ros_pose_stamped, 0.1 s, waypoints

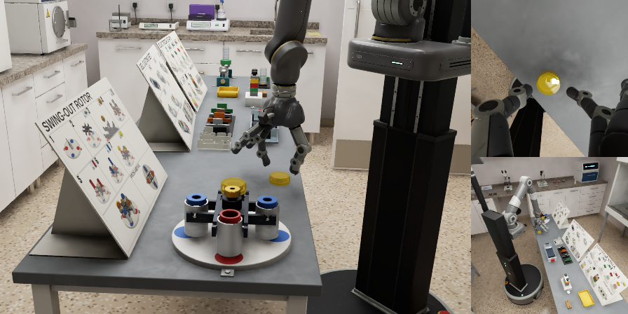R 452 -27 56, 0 0 -100, 22 -97 0, 64, tips 0 -44 176, 30 124 157, 0 43 178, -30 124 157. Base. Camera 1330 890 519, -59 -74 -34, -79 62 2
pose: {position: {x: 0.4518, y: -0.0270, z: 0.0559}, orientation: {x: 0.994, y: 0.113, z: 0.000, w: 0.001}}
gripper: {position: 0.0638}
thumb: {thumb_x: 0.0000, thumb_y: -0.0443, thumb_z: 0.1760}
index: {index_x: 0.0303, index_y: 0.1243, index_z: 0.1570}
middle: {middle_x: 0.0000, middle_y: 0.0428, middle_z: 0.1780}
ring: {ring_x: -0.0303, ring_y: 0.1243, ring_z: 0.1571}
base: {forward: 0.0000, left: 0.0000, turn_left: 0.000}

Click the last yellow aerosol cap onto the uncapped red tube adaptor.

pose: {position: {x: 0.4528, y: -0.0258, z: 0.0358}, orientation: {x: 0.994, y: 0.111, z: -0.001, w: 0.000}}
thumb: {thumb_x: 0.0000, thumb_y: -0.0442, thumb_z: 0.1761}
index: {index_x: 0.0303, index_y: 0.1237, index_z: 0.1578}
middle: {middle_x: 0.0000, middle_y: 0.0415, middle_z: 0.1787}
ring: {ring_x: -0.0303, ring_y: 0.1244, ring_z: 0.1570}
base: {forward: -0.0002, left: 0.0000, turn_left: 0.001}
